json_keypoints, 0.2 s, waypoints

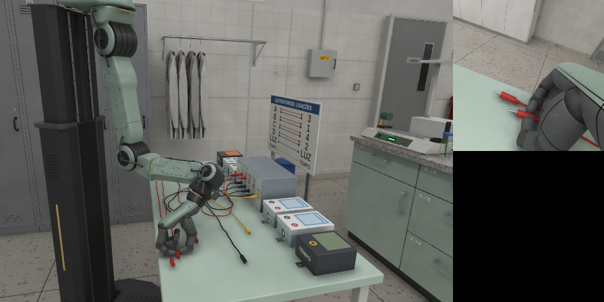R 396 -274 -3, 16 -32 -93, -89 -45 1, 0, tips 22 42 128, 25 67 130, 8 52 85, -13 49 75. Base. Camera 680 -1023 528, -18 95 -25, 98 20 3
{"arm": {"points": [377.7, -235.1, 109.5, 405.4, -269.2, -2.6, 387.5, -278.3, -2.5], "thumb": [22.4, 41.9, 128.0], "index": [24.9, 67.1, 130.2], "middle": [8.4, 52.0, 84.6], "ring": [-13.3, 48.7, 75.0]}, "base": [0.0, 0.0, 0.000]}

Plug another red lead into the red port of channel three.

{"arm": {"points": [378.0, -235.4, 108.4, 405.7, -269.4, -3.7, 387.9, -278.5, -3.6], "thumb": [22.4, 45.2, 126.7], "index": [25.4, 63.9, 128.9], "middle": [8.4, 52.0, 80.5], "ring": [-13.3, 48.7, 72.0]}}
